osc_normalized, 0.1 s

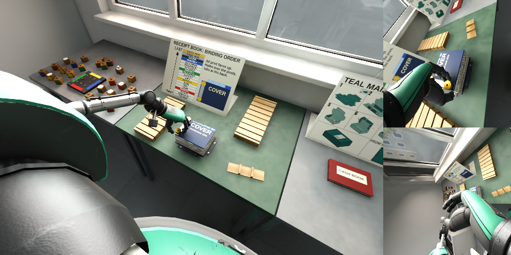R 423 -123 1338, -29 92 26, 70 39 -60, 19, tips 15 30 124, 24 64 125, 6 64 125, -10 40 66, -22 39 59. L 438 348 836, -1 2 -100, -69 73 2, 32, tips 15 -24 124, 24 -69 125, 7 -74 126, -10 -39 64, -21 -39 59. Base. Head 32 50. Camera 71 40 1444, 53 34 -78, 53 -85 -1

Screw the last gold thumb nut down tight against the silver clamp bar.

[0.000, 0.000, 0.000, 0.000, 0.000, 0.000, 0.60, 0.000, 0.000, 0.000, 0.000, 0.000, 0.000, 0.000, 0.000, 0.000, 0.000, 0.000, 0.000, 0.000, 0.000, 0.000, -0.007, -0.001, -0.002, -0.001, -0.004, 0.190, 0.36, 0.000, 0.000, 0.000, 0.000, 0.000, 0.000, 0.000, 0.000, 0.000, 0.000, 0.000, 0.000, 0.000, 0.000, 0.000, 0.000, 0.000, 0.000, 0.000, 0.000]
